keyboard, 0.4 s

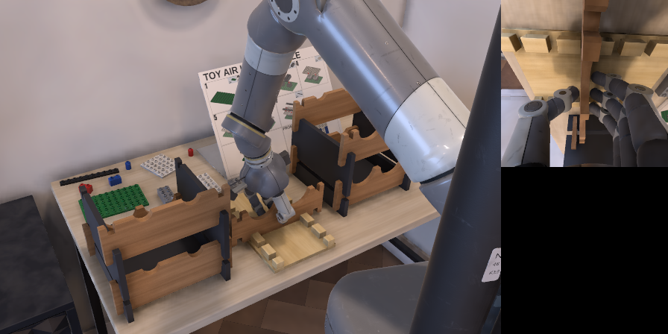R 65 735 914, 25 95 19, -51 -4 86, 17, tips 0 -21 176, 30 19 179, 0 19 178, -30 19 178. Camera 797, 0 56 83, 100 0 0

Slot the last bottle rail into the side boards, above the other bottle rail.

> a1 f6 x1
